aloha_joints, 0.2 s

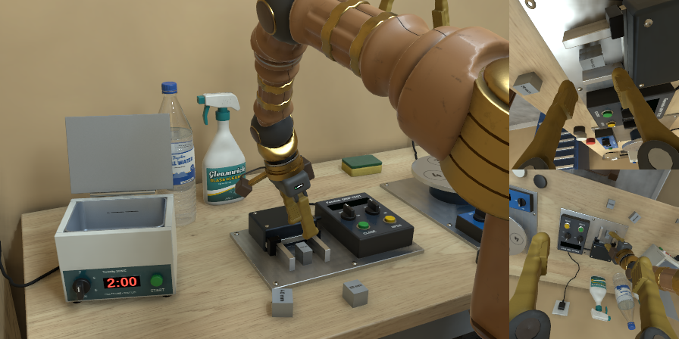R joints 150 -9 45 75 -16 -78 47, 429 45 1360, 0 0 -100, 0 100 0, 100. L joints 109 8 16 75 1 -35 -93, 550 152 996, 0 -31 -95, 100 0 0, 45. Torso joints 576. Camera -228 579 1483, 85 -36 -39, -39 -92 0
[1.900, 0.139, 0.273, 1.303, 0.016, -0.609, -1.629, 0.45, 2.625, -0.158, 0.790, 1.301, -0.278, -1.361, 0.826, 1.00, 0.576]

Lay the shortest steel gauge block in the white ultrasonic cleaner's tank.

[1.788, 0.123, 0.286, 1.222, 0.013, -0.577, -1.641, 0.45, 2.625, -0.159, 0.791, 1.301, -0.278, -1.361, 0.826, 1.00, 0.576]
